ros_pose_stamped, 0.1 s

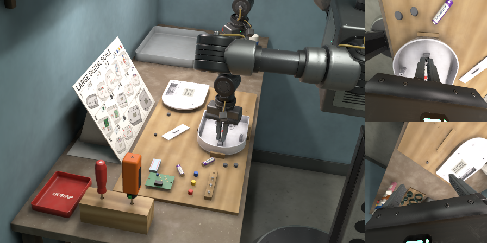R 450 -292 199, 11 -9 -99, 64 77 0, 110. L 420 104 57, 0 0 -100, 99 -16 0, 8. Base. Camera 311 1421 936, 16 -83 -53, -98 -21 5
right_pose: {position: {x: 0.4497, y: -0.2916, z: 0.1987}, orientation: {x: 0.340, y: 0.938, z: -0.023, w: 0.066}}
right_gripper: {position: 0.1100}
left_pose: {position: {x: 0.4202, y: 0.1042, z: 0.0572}, orientation: {x: -0.762, y: -0.648, z: 0.001, w: 0.000}}
left_gripper: {position: 0.0080}
base: {forward: 0.0000, left: 0.0000, turn_left: 0.000}

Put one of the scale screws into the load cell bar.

right_pose: {position: {x: 0.4499, y: -0.2914, z: 0.1987}, orientation: {x: 0.340, y: 0.938, z: -0.023, w: 0.066}}
left_pose: {position: {x: 0.4203, y: 0.1045, z: 0.0569}, orientation: {x: -0.763, y: -0.646, z: 0.000, w: 0.000}}
left_gripper: {position: 0.0230}
base: {forward: -0.0001, left: 0.0000, turn_left: 0.000}
